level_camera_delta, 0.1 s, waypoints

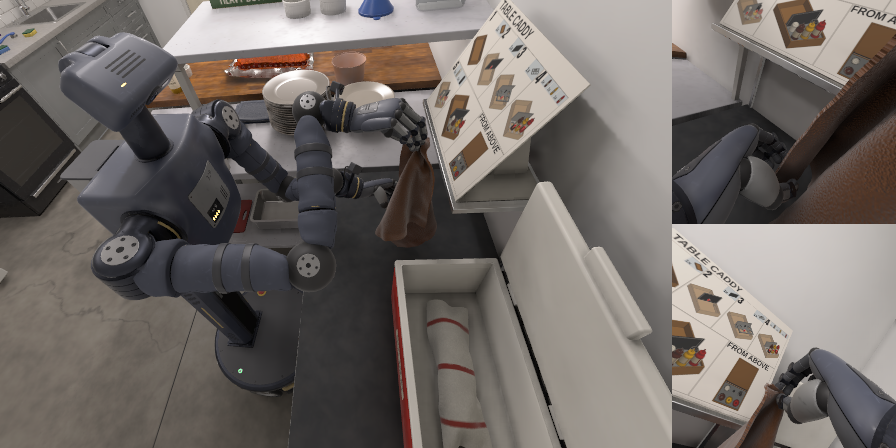R 126 407 534, 69 71 -16, 69 -71 -16, 2, tips 11 41 123, 21 57 126, 4 58 126, -13 50 121, -28 53 110. L 128 670 571, 64 53 -56, -66 0 -75, 30, tips 15 -26 124, 21 -70 125, 4 -72 125, -12 -69 122, -28 -71 109. Base. Camera 848, -7 78 62, 100 9 0

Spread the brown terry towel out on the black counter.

R499500500500500500498t506516494i499488495m500492497r500501500l500501500 L499500500500501500502t500502500i500499500m500501500r499498500l500498500 B500500500
